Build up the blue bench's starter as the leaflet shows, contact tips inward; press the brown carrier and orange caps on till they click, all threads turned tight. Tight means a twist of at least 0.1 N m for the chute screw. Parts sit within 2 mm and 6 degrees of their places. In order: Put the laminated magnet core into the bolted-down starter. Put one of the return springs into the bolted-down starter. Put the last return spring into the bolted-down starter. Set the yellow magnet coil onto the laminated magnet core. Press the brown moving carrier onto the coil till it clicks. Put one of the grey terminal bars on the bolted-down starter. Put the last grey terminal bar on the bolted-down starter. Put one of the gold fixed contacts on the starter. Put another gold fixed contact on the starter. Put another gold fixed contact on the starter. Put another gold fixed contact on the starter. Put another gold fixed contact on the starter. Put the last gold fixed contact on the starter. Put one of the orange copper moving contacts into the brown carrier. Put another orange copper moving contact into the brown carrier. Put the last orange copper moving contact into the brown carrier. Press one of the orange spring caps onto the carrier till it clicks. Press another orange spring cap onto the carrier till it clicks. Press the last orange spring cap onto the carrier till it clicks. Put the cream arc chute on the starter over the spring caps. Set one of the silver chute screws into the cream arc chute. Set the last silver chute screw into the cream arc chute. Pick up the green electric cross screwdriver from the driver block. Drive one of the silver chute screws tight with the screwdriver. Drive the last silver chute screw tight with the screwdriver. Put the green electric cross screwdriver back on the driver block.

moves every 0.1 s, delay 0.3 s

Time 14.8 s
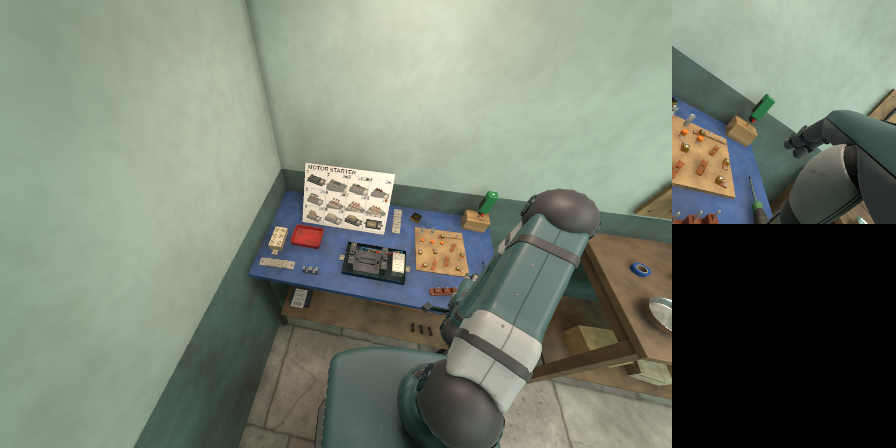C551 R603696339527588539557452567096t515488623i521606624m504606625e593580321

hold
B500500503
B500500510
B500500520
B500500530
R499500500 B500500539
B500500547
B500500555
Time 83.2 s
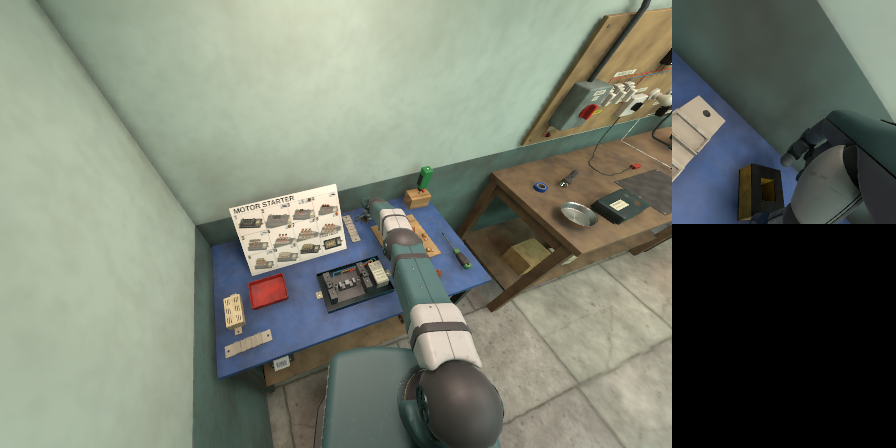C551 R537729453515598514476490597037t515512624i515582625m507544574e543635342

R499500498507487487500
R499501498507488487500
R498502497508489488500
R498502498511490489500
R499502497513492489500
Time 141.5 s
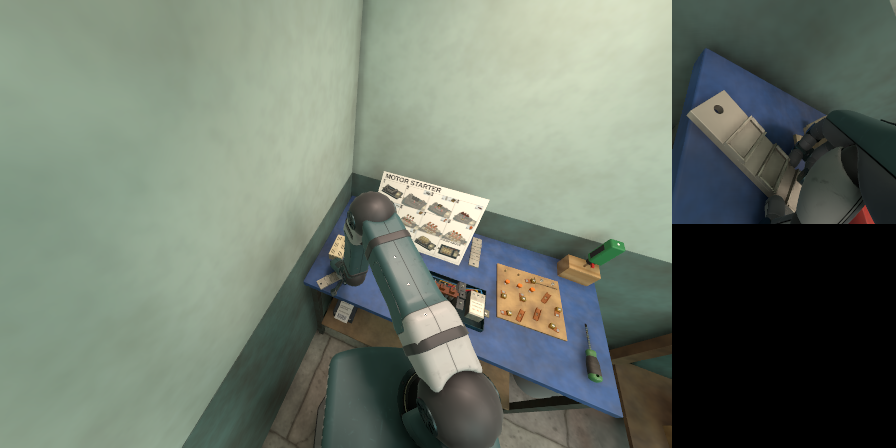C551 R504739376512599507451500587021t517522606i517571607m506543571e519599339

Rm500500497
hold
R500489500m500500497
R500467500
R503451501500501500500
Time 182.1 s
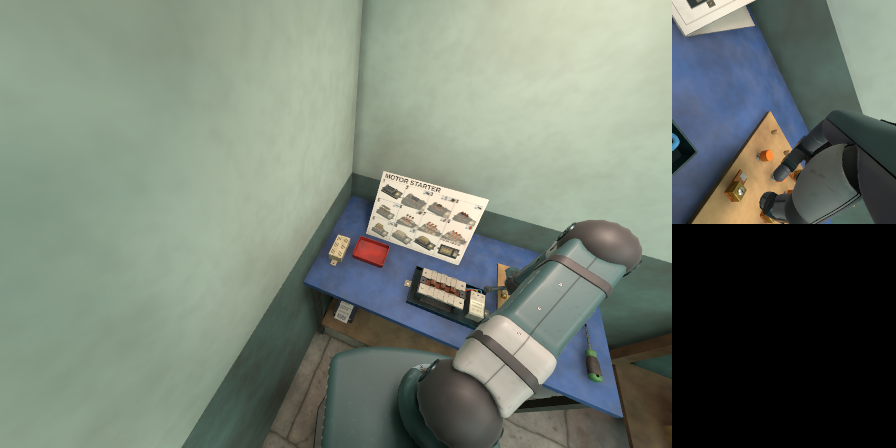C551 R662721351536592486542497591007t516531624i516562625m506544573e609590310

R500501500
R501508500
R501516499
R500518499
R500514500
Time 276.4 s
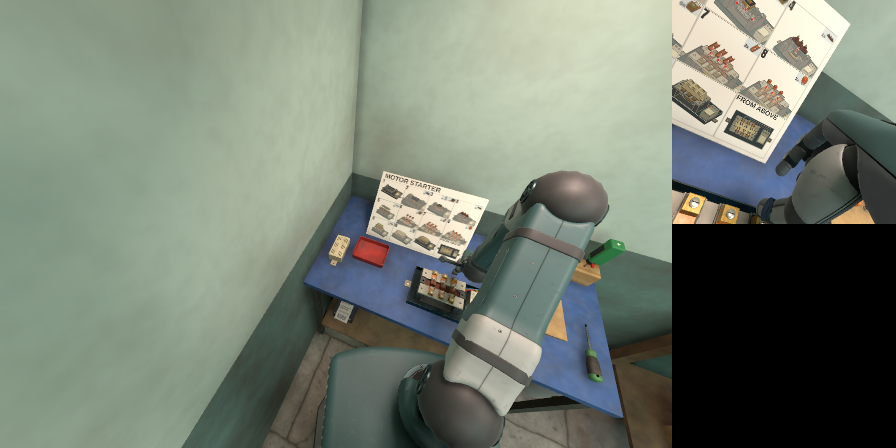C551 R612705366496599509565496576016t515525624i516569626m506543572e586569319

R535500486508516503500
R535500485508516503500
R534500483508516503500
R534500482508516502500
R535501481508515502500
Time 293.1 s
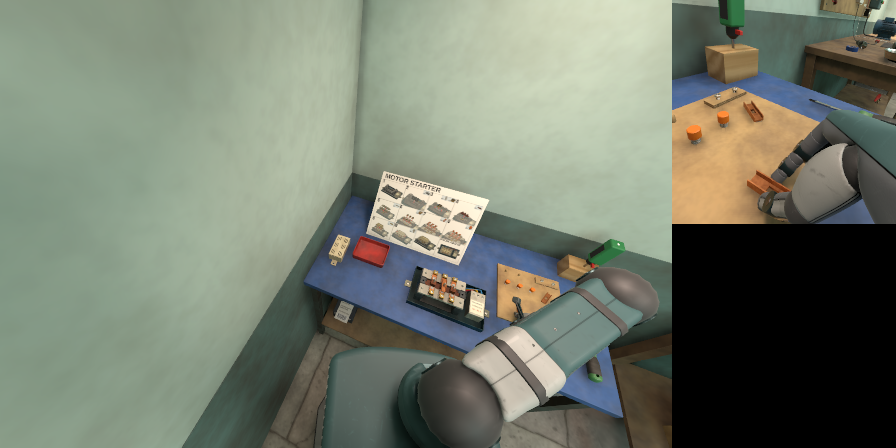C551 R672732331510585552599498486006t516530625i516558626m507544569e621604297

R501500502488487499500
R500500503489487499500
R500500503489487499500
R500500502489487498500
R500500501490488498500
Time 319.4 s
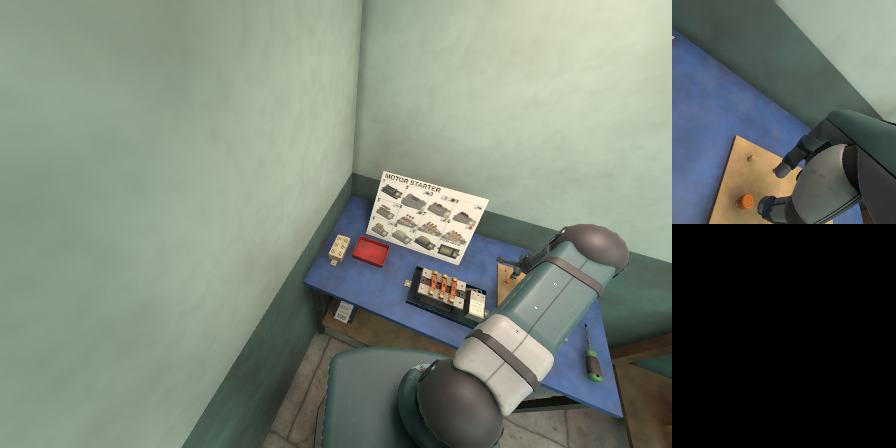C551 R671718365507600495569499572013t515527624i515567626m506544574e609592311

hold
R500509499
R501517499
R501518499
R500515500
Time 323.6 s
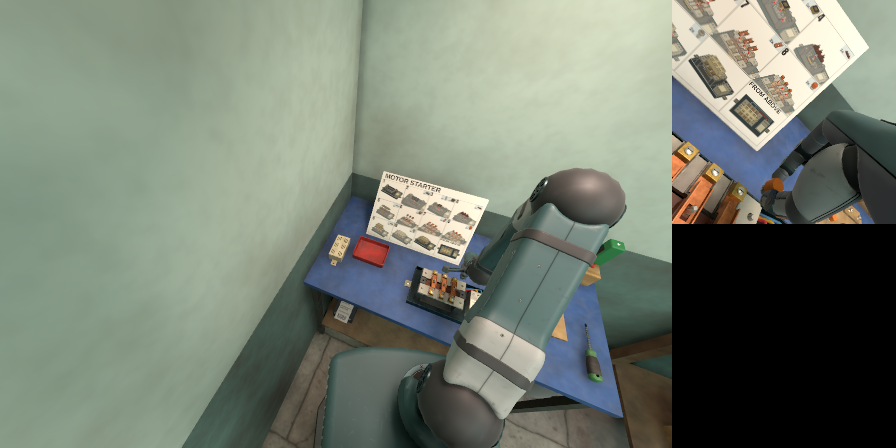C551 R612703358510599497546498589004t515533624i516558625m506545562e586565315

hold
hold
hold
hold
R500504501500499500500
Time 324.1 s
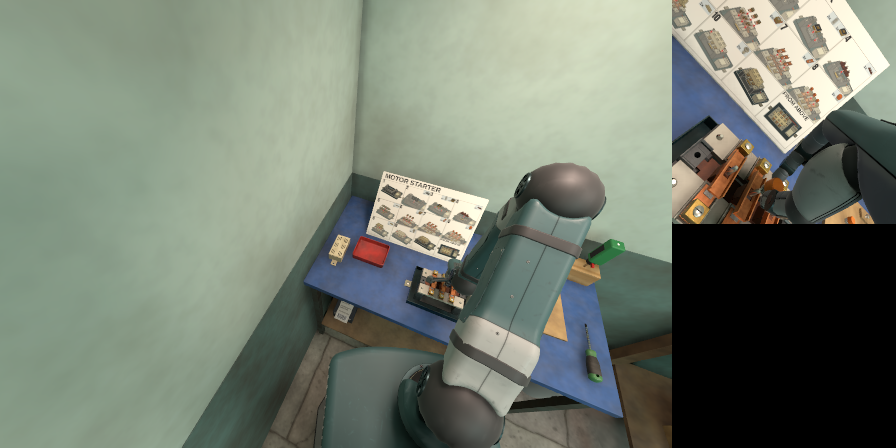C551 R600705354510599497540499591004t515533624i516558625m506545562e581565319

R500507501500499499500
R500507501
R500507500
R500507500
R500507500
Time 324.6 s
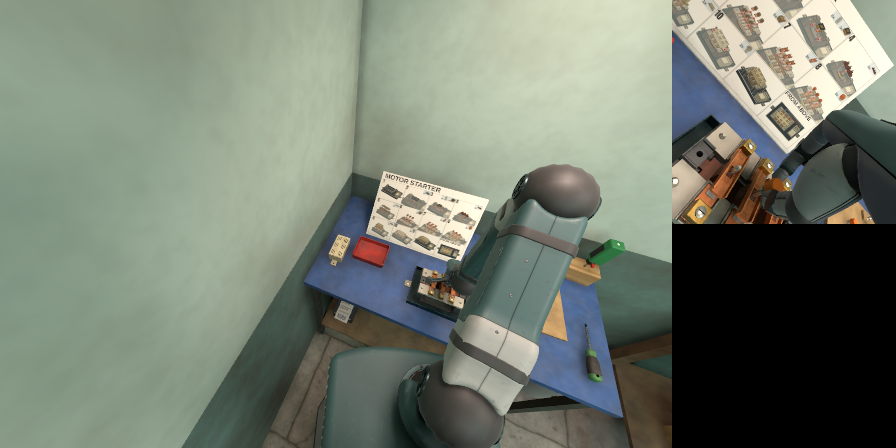C551 R600707354510599497539498592004t515533624i516558625m506545562e582567319

R500508500
R500507500
hold
hold
hold
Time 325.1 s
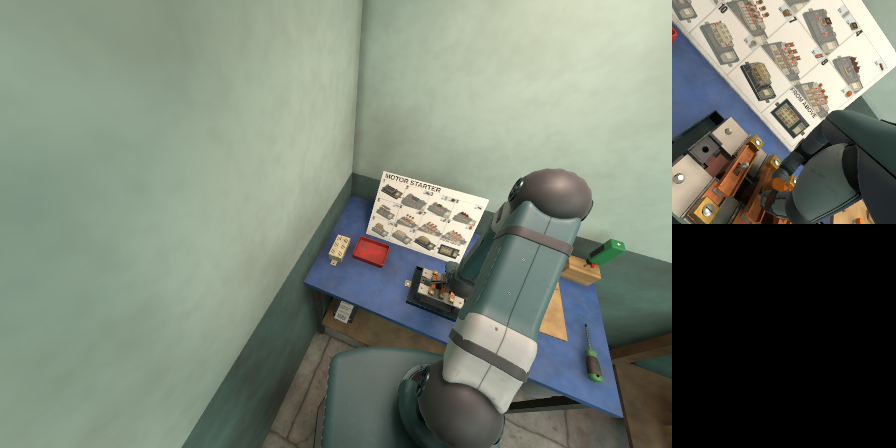C551 R600711354510599497539498592004t515533624i516558625m506545562e583570321

Rt501503499i501496499
Rt501500500i500500501
Rt500498500i500502500
Rt500496500i499504499
Rt500494500i499507499m500500502
Rm500497504
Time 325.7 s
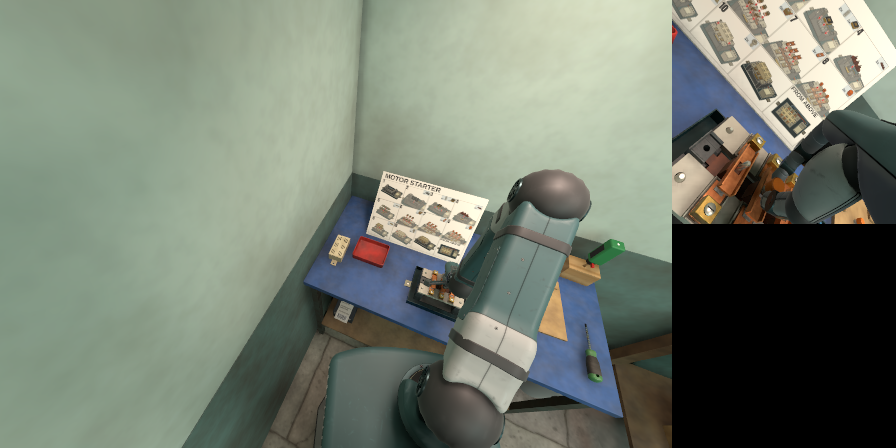C551 R600711354510599497539498592005t515532624i516559626m506545562e583571322

Rt500498500m500500505
Ri500501500m500498505
Rm500500507
Rm500500505
Rm500501504
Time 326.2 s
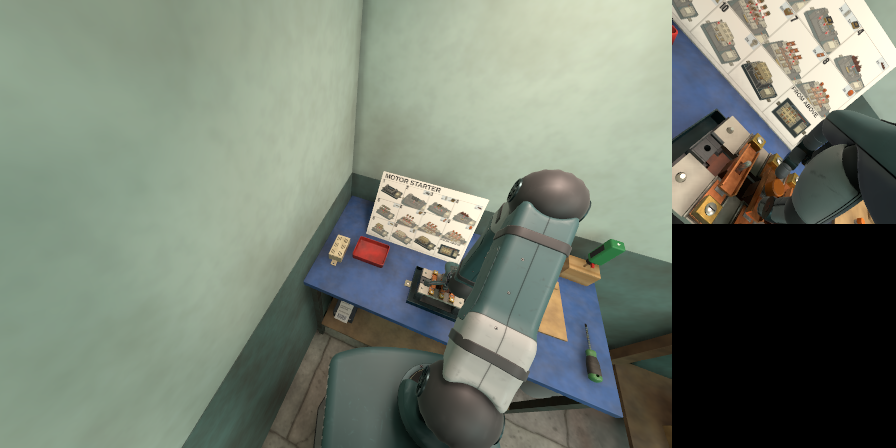C551 R600711354510599497539498592014t515527624i515567625m506543566e583571322

hold
Rm500500502
R500496499
R499487497498500501500
R498486494495500503500
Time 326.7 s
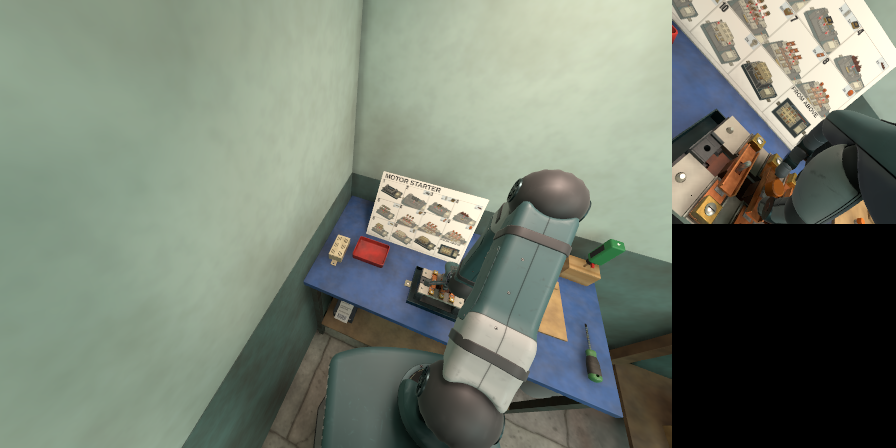C551 R600711354510599497539498592014t515527624i515567625m507543573e583571322

R496494490492501505500
R496501491493502505500
R498504495496501503500
R499505497
R499507497
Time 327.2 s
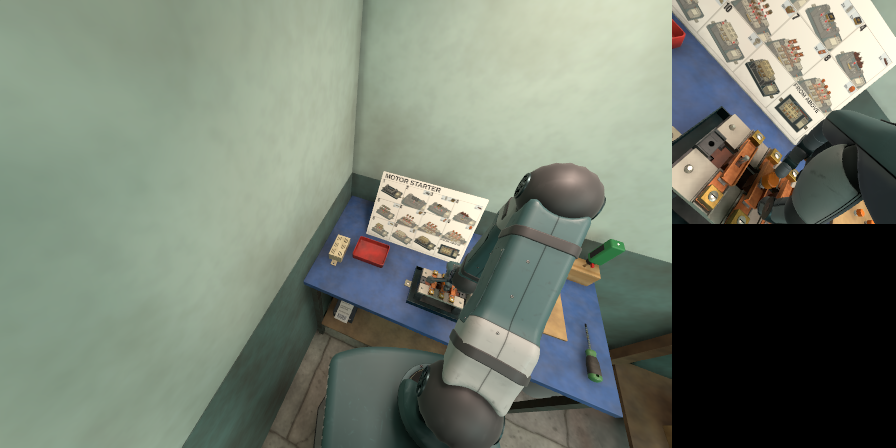C551 R599707351506599491540506591013t515527624i515567625m507543574e582565319

R499507498
R499507497
Ri500500501
hold
hold
R507487501499501501500i500502501
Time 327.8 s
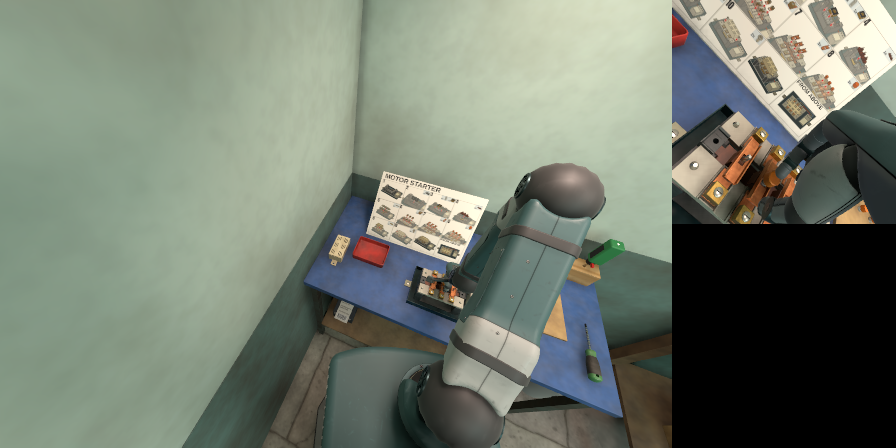C551 R598708350504599489541509591013t515527624i515566625m507543574e582565319

R517471506499502500500
R533475513500504499500
R545490517501505498500i500500499
R553498518501506498500
R555500516501506498500
R555499512502506497500
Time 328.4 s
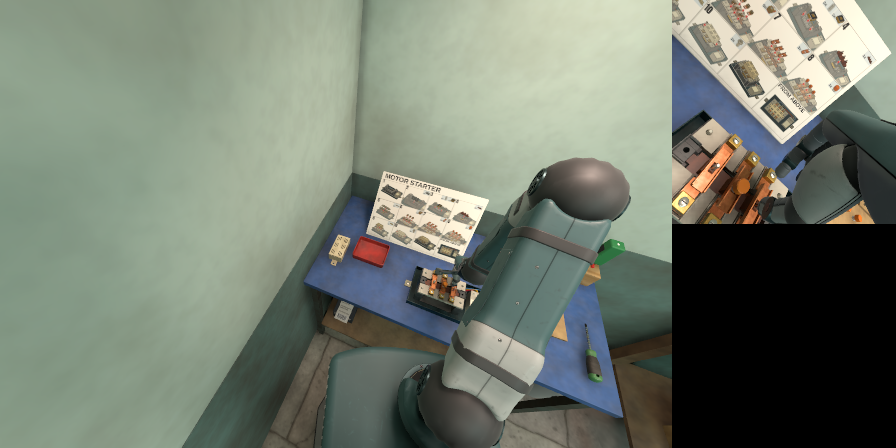C551 R606699353504599488544509589014t515527624i515567626m507543574e582559314

R555499510502506497500
R555500508502506497500
R556501505501506497500
R556500502501506497500
R556501499501506497500
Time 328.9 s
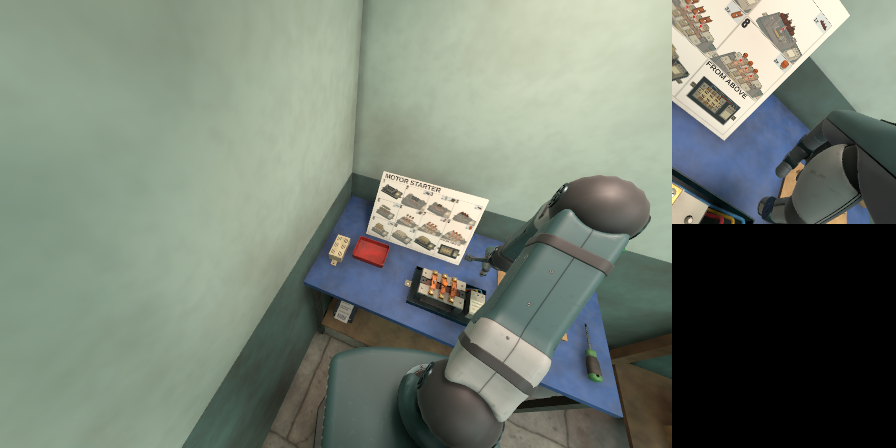C551 R635699362507599490554505584014t515527624i515567625m507543574e592566312

R555505497501506497500
R553512496501505497500
R546524495501504497500
R537536495501504497500
R525546496
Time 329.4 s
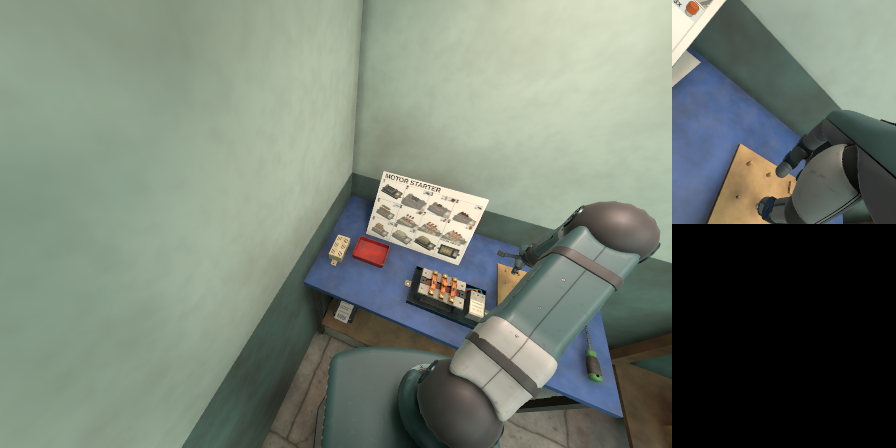C551 R662700363509599490562502578014t515527624i515567625m507543574e604577309

R513549497
R504532498
R500511499501500499500
hold
hold
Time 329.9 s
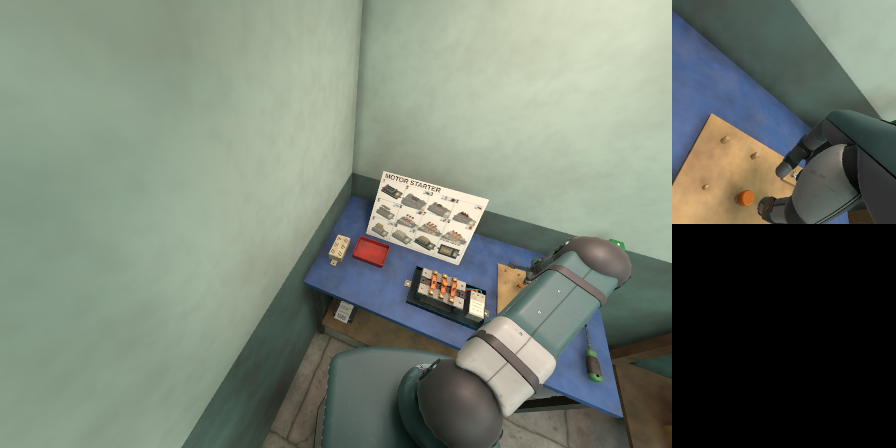C551 R682720361512599490568499574014t515527624i515567625m507543574e613600309

R500509500
R500517499
R500519499
R500515500
R499508500
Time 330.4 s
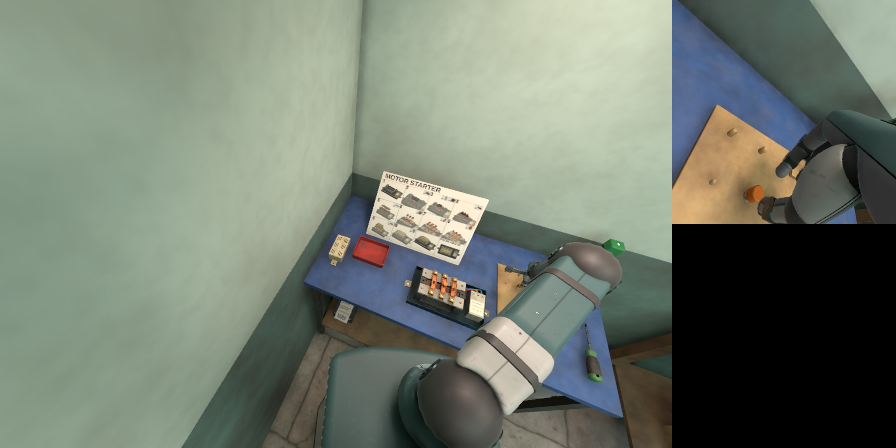C551 R683724361513599491568498574014t515527624i515567625m507543574e614604309

R500502500
hold
hold
Rt500504500i500497500
hold
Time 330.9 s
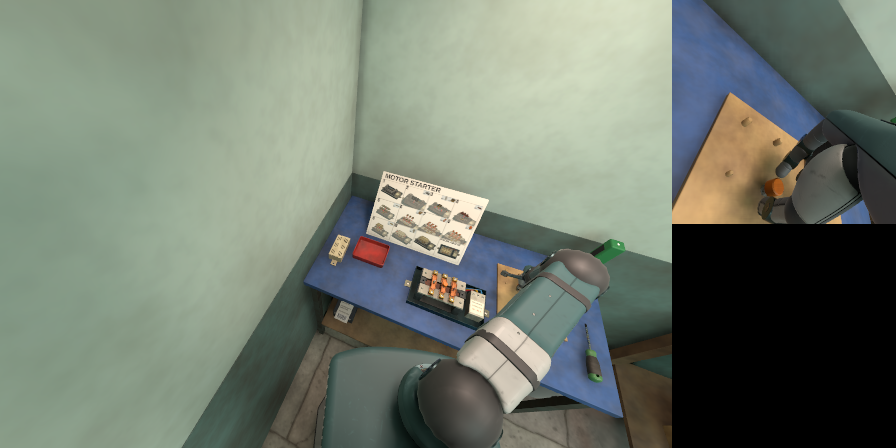C551 R683730360513599491568498574014t515527624i515567625m507543574e614609309

Rt500504500i500497500
Rt500503500i500496500
Rt500503500
Rt500503500i500496500
Rt500503500i500496500
Rt500499500i500501500
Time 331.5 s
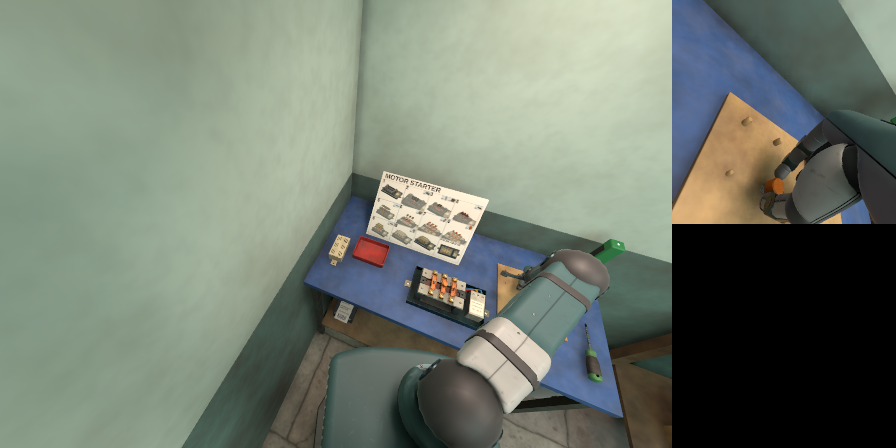C551 R683730360513599491568498574007t515531624i515564625m507543574e614609309

Rt500503499i500497499m500500499
Rt501507498i501493498m500500497
hold
Rt501507498m500500497
Ri501494498m500500497
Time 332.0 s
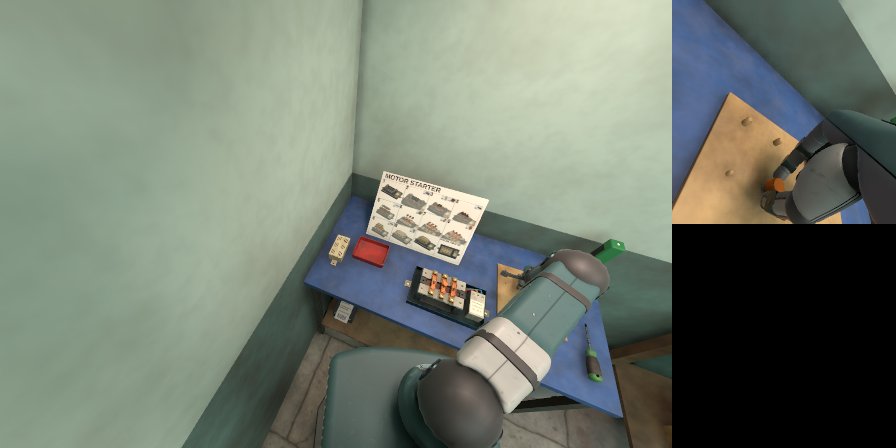C551 R682730360513599491568498574004t515533624i515561625m507543574e614609309

Rm500500497
Rm500500497
R500499500
R500494500m500500497
R498487500
R487477501500499500500m500500497
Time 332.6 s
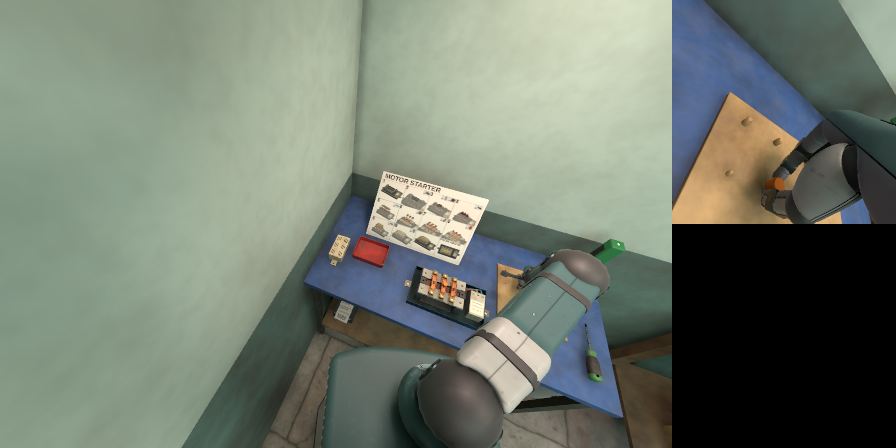C551 R682730360513599491568498574003t515534624i516560625m507544569e614609309

R474472502500497500500
R461477502500496500500m500501498
R451485502500494501500
R447489501499494501500
R446490499499493501500
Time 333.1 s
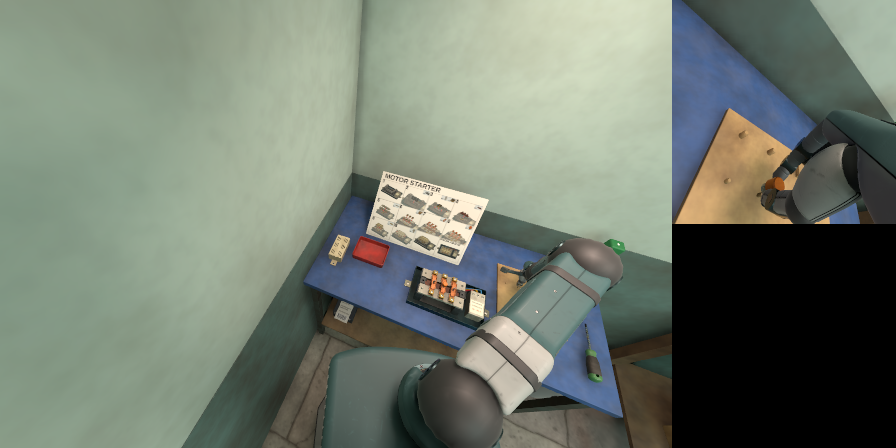C551 R677721361513599491566498575003t515534624i516560625m507544565e612598310

R446490497500493500500
R446490495500494500500
R447489493500494501500
R447489491499493501500
R447489488499493501500
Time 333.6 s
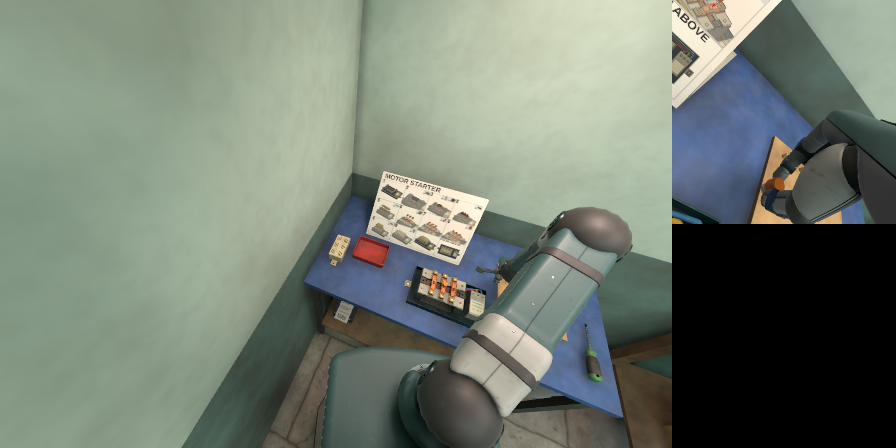C551 R649714360515599493557497582003t515534624i516560625m507545564e602582314

R448489486500493501500
R449489484500493500500
R453490484500493500500
R470494490
hold
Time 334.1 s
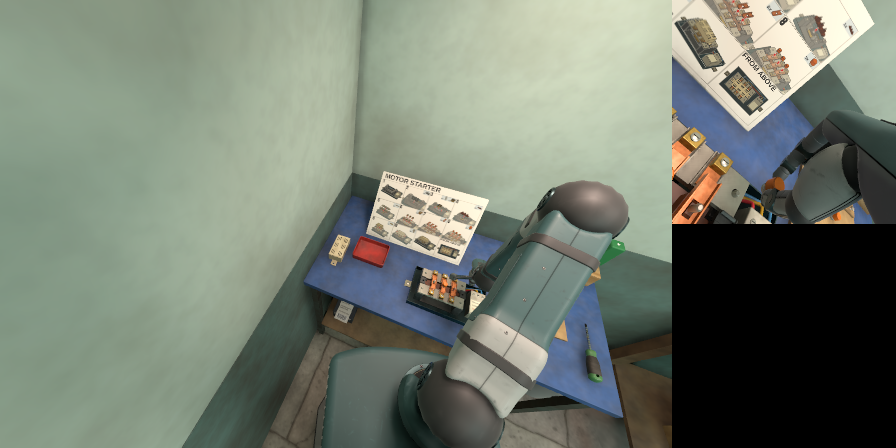C551 R621708354515599495546498589003t515534624i516560625m507545564e591570316

hold
R500500501499500501500
hold
hold
R500504500
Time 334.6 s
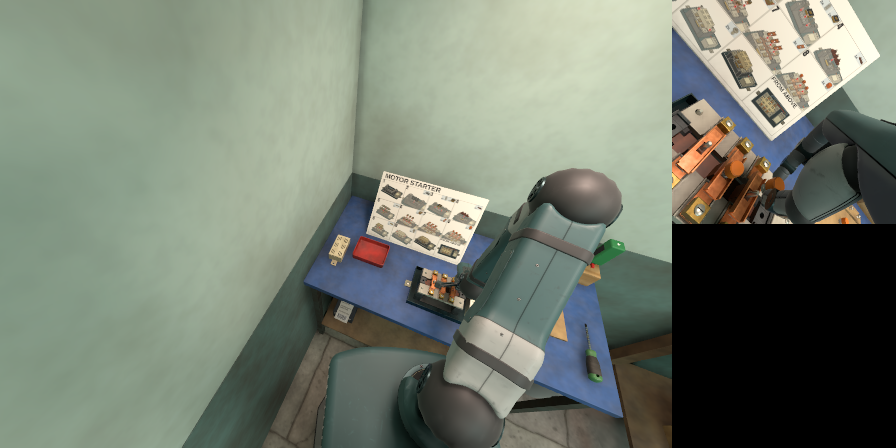C551 R608705350515599496540498591003t515534624i516560625m507545564e586566316

R500507499500499499500
R499507499
R499507500
R500507500
R500507500
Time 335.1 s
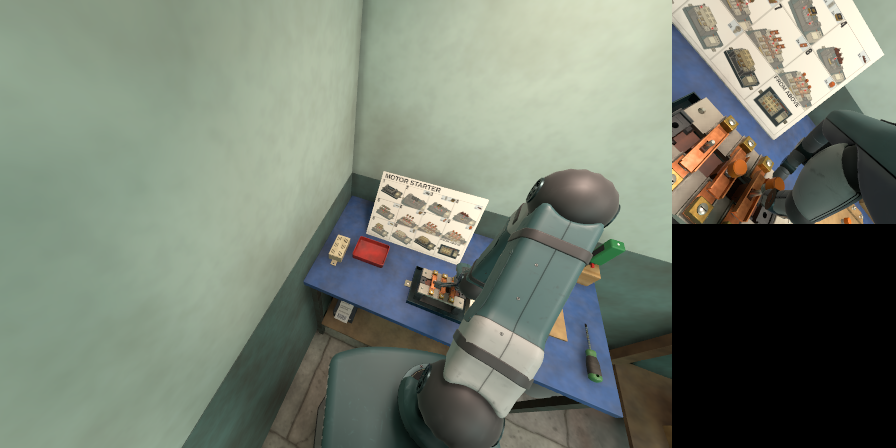C551 R608707350516599495540498592003t515534624i516560625m507545564e586567317

R500507500
R500506500
hold
hold
hold
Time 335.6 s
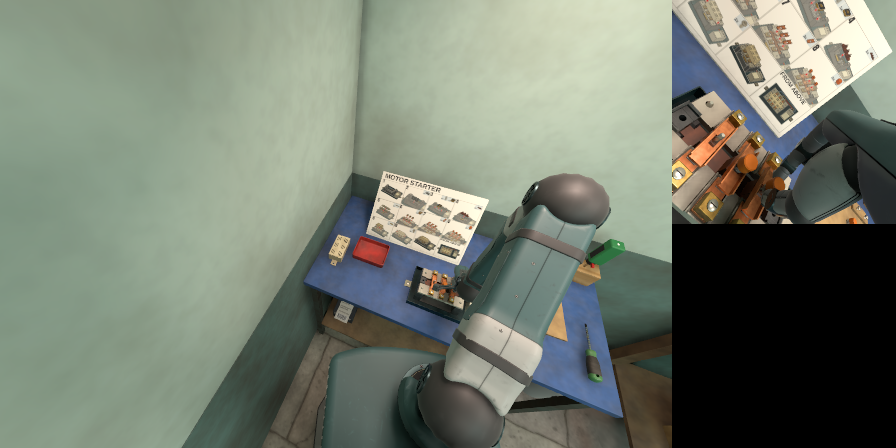C551 R608710350516599495540498592003t515534624i516560625m507545564e588571319

Rt500503499i500497499
Rt501500500i500499500
Rt500498500i500502500
Rt500496500i500504500
hold
Rm500500501
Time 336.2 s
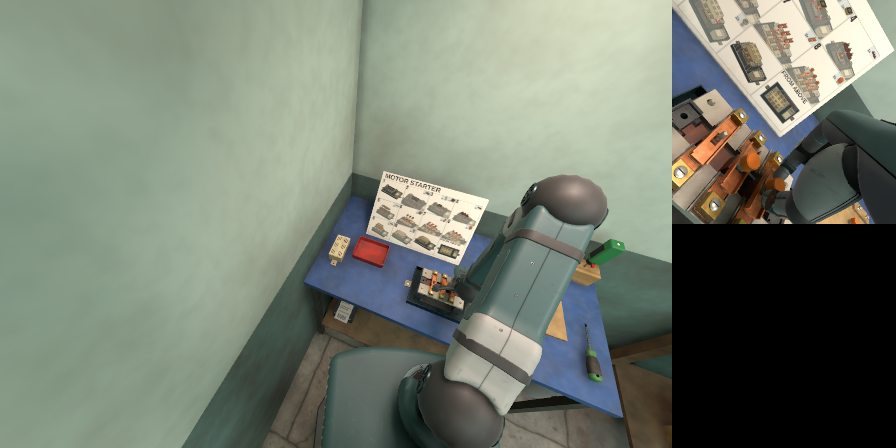C551 R608711350516599495540498592005t515533624i516561625m507545564e588571319

Rt500498500i500502500m500500502
Rt500498500m500499507
Rm499500505
Ri499501500m499500503
Rm500500502
Rm500500502
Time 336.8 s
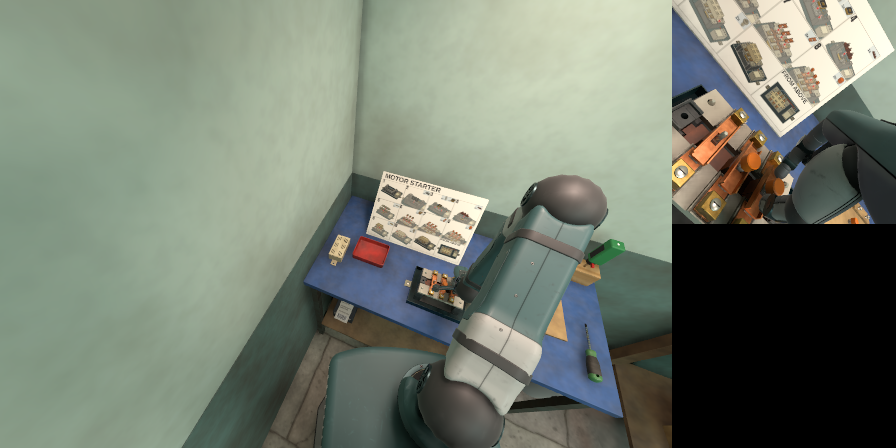C551 R608711350516599495540498592011t515529624i516565625m507544566e588571319

Rm500500502
R500496499499500500500m500500502
R499487498498500501500m500500502
R498486494496501503500m500500502
R496494490493501506500m500500502
R496501490492501506500
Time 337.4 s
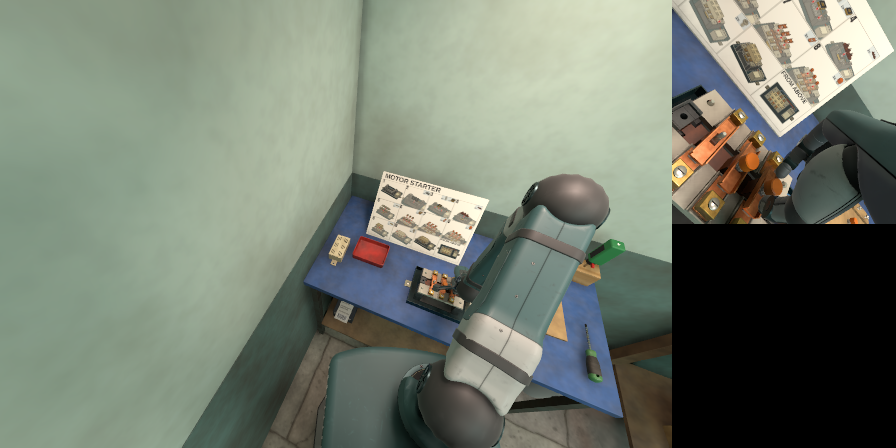C551 R608710349515599494539499592012t515528624i515566625m506544572e588571319

R499503496
R500505499
R500507499t500499501
R500508499i500500501
hold
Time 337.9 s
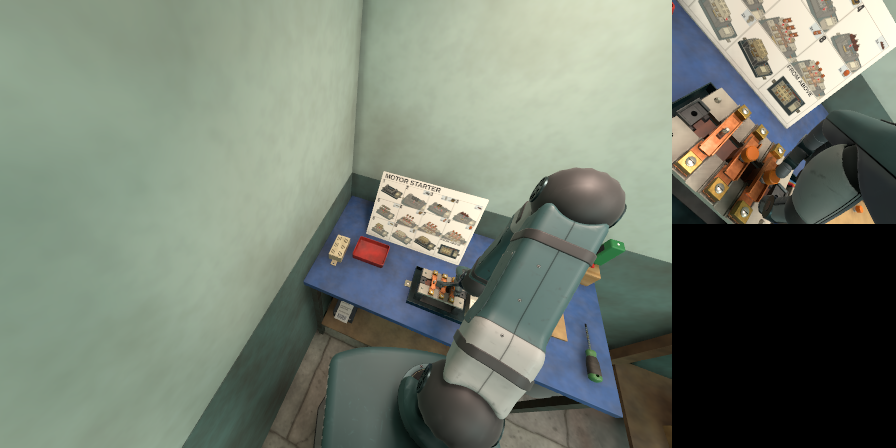C551 R606707346509599486540510591012t515528624i515567625m507544574e586565315

Ri500501501
Ri500502501
hold
R503497499498501501500i500503501
R508479502499502501500i500504502
R521471508501504500500i500502501
R536481513501507500500i500500499
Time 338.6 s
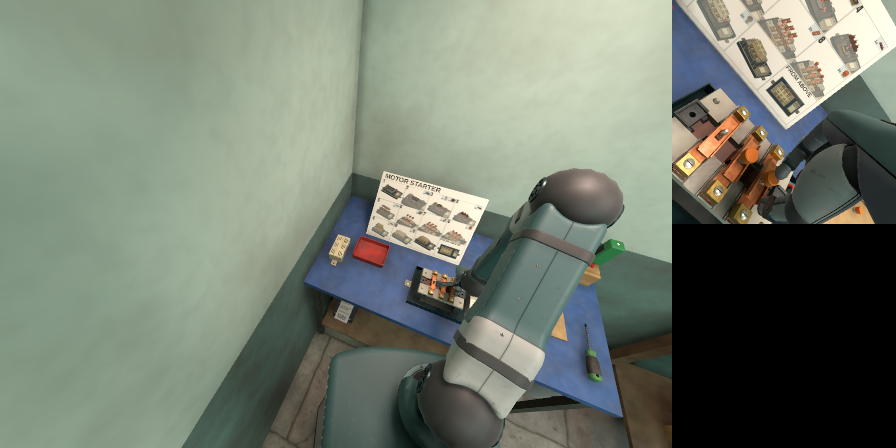C551 R606708347509599487541509591012t515527625i515564625m507544574e586566316

R546494516502509501500i500498499
R550499517502510501500i500499499
R550500513503509500500
R550499510503509499500
R551500508503509499500
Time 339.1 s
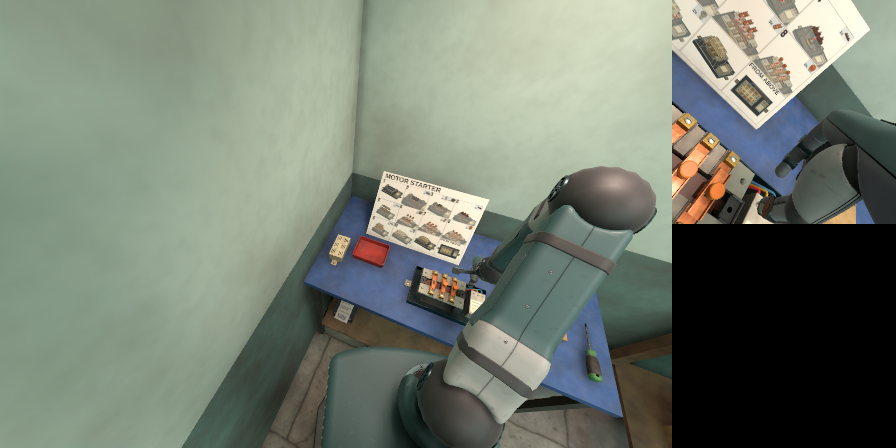C551 R620699352506599487550508586014t515527625i515567626m507544574e588561310

R551500507503509500500
R551500505503509500500
R551500502503509499500
R552500500503508499500
R552501499503508499500
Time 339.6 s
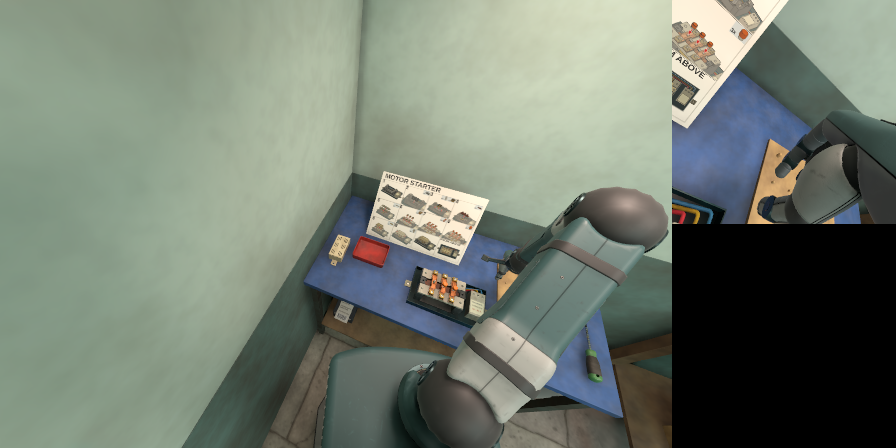C551 R647699358504600491564505577013t515527625i515567625m507544574e598569308

R550505497503508499500
R549511495503508499500
R544520494502507499500
R536531495502506499500
R526540496502504499500
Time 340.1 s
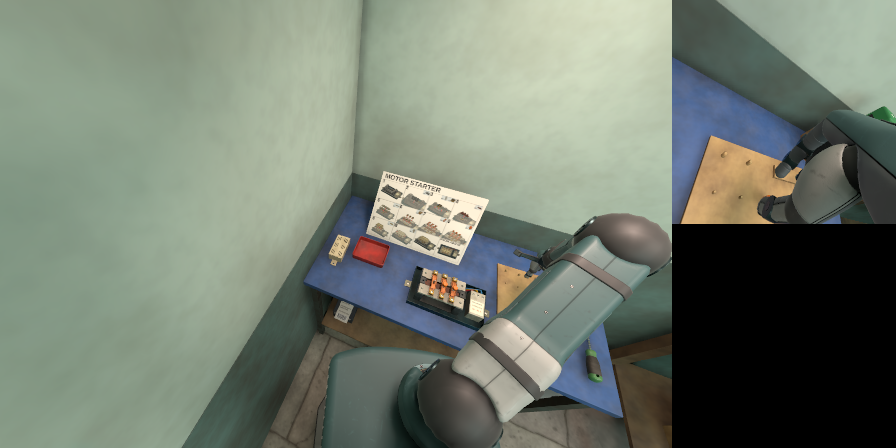C551 R675700359503600495576501565013t515527625i515567625m507544574e608580305

R515547497501502499500
R506539497
R501519499
hold
R499500500
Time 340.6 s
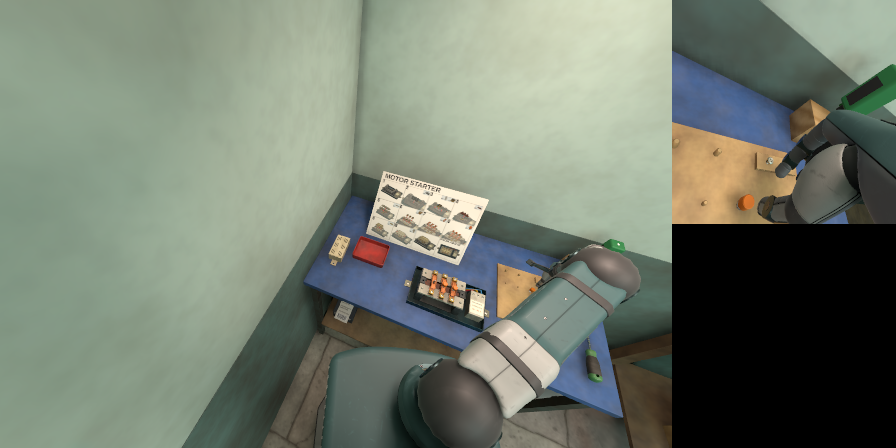C551 R693718357503600497582499558013t515527625i515567625m507544574e617603305

hold
R500505500
R500513499
R500518499
R500517499
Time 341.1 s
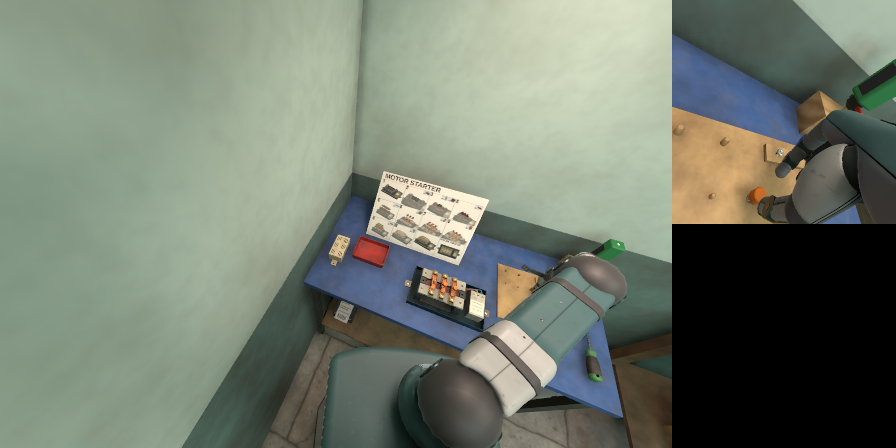C551 R693723356503600498582499558013t515527625i515567625m507544574e617608305

R500511500
hold
hold
hold
Rt500506500i500496500
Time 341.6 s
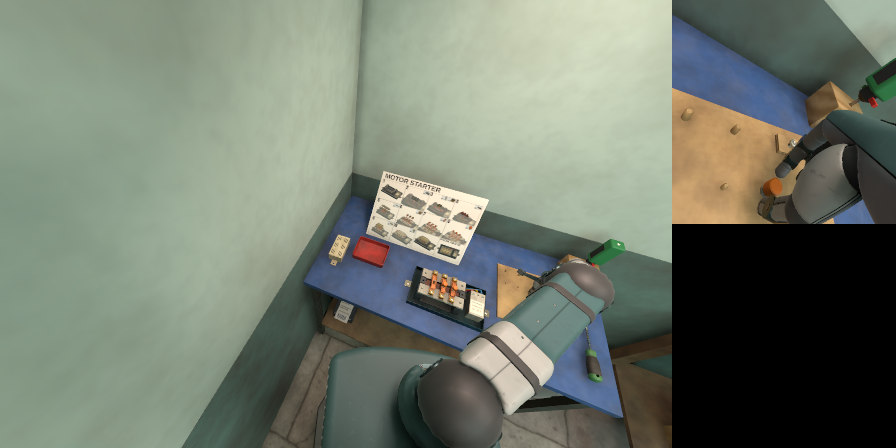C551 R693730356503600498582499558013t515527625i515567625m507544574e618615305

hold
Rt500506500i500495500
Rt500506499i500495500
Rt500505500i500495500
Rt500502499i500498499
Rt501505498i501495498m500500499
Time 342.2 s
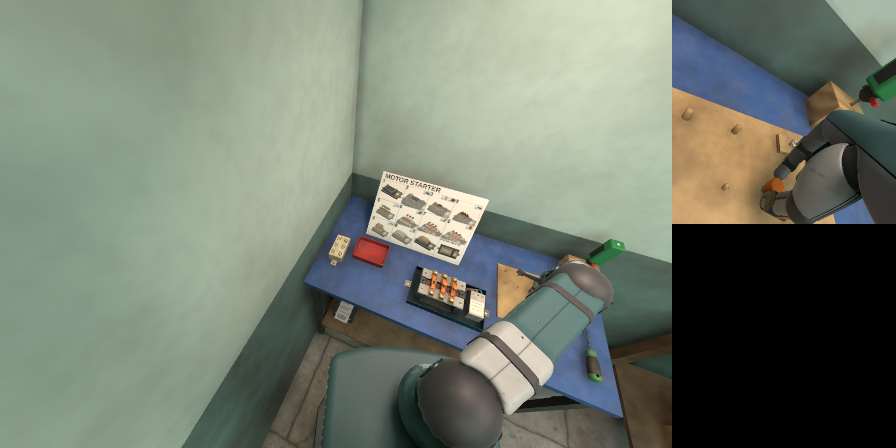C551 R693730356504600498582498558006t515533625i515563625m507544574e618615305

Rt501508497i501493497m500500497
hold
Rm500500497
Rm500500497
Rm500500497
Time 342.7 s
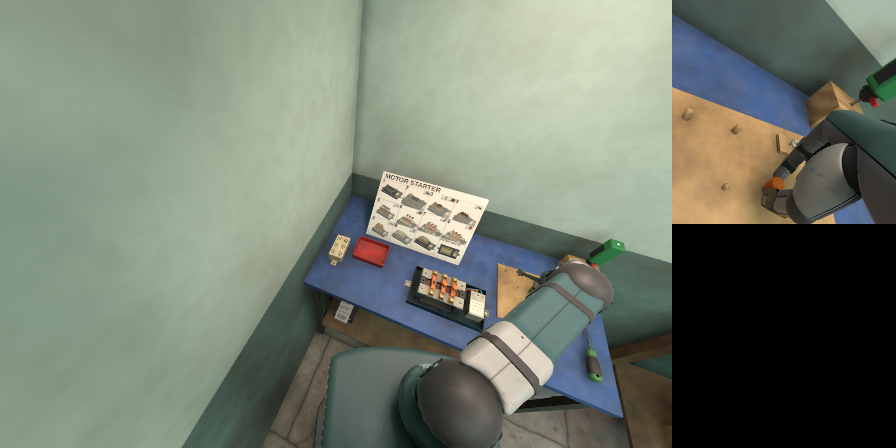C551 R693730356504600498582498558003t515535624i516561625m507544573e618615305

Rm500500497
R500497500
R500492500m500500497
R500480500
R500462500m500500497
R497452501
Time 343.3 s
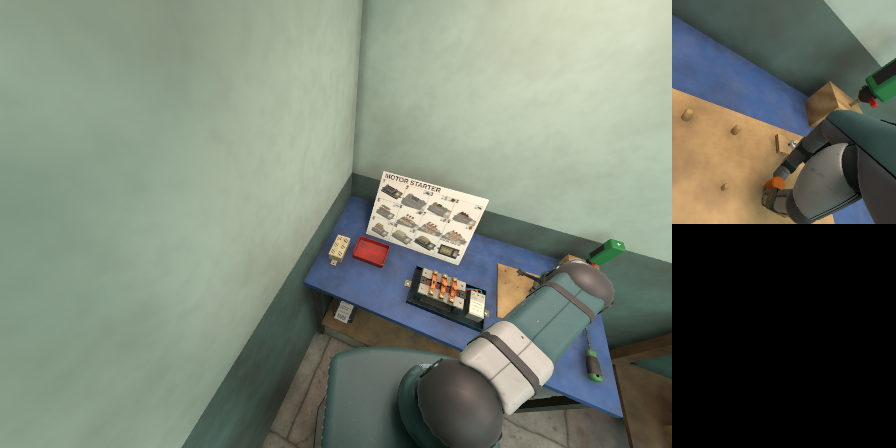C551 R693730356504600498582498558003t515535624i516561625m507544568e618614305

R490450503500499500500m500501498
R479459508500497500500
R465474512500495500500
R455487514500494501500
R450495514499493501500
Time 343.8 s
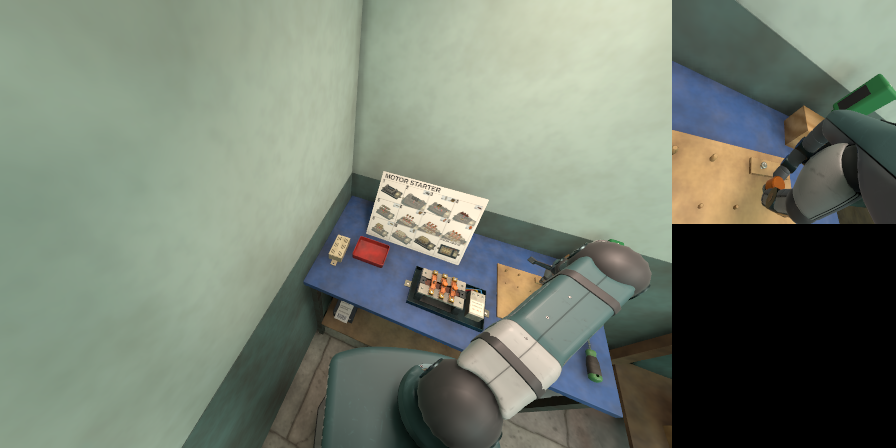C551 R690708357505600498581497559003t515535624i516561625m507545564e615595304

R448499513499492501500
R448500512500493500500
R448500510500493500500
R447500507500492501500
R447500505500492501500
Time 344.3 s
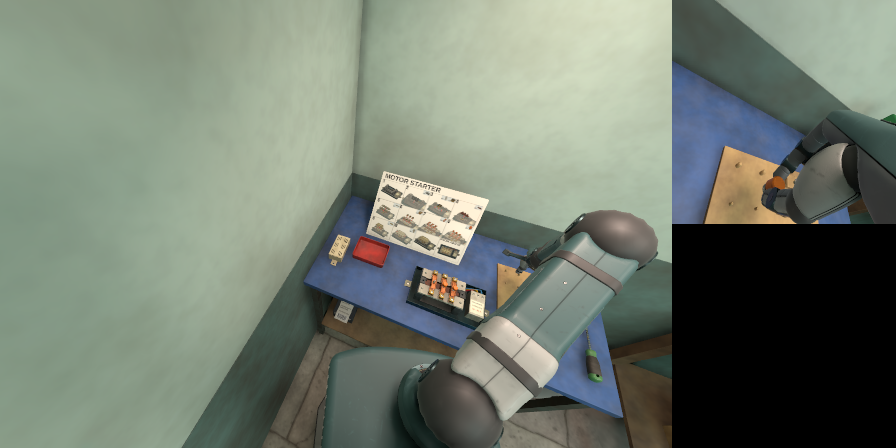C551 R665702364505600498573498568003t515535624i516561625m507545563e606580308

R447501503500492501500
R447501501500492501500
R447500499500492501500
R447500496500492501500
R447500493500492501500
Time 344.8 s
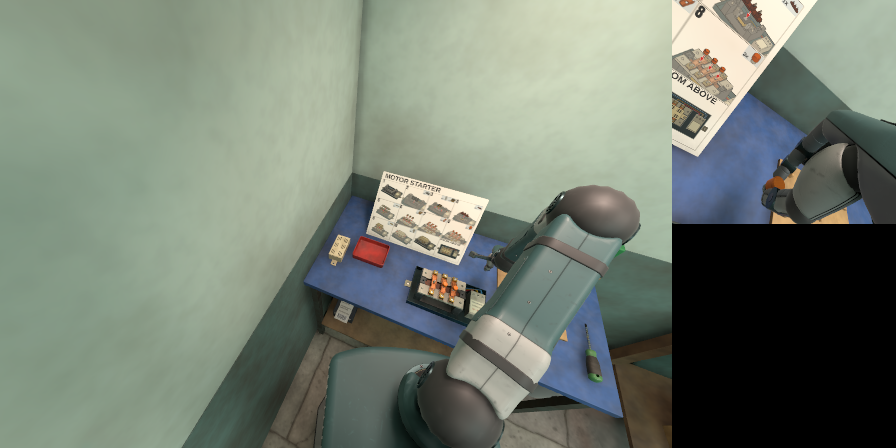C551 R637703366505600499562497578003t515535624i516561625m507545563e595571313

R447500492500492500500
R447501489500491500500
R450503487499492501500
R454508486499492501500
R466508489500494500500
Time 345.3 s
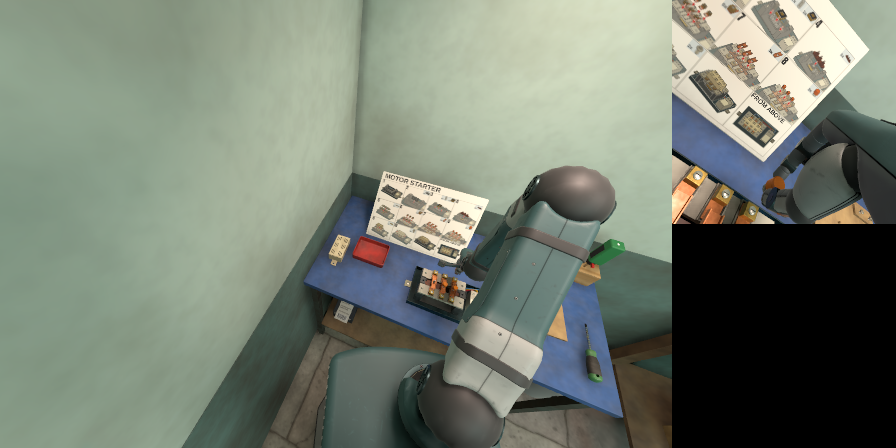C551 R608702362505600500549497587003t515535624i516561625m507545563e584565317

R484504495
R495501499
R499500501500500501500
R499500501
R499502500
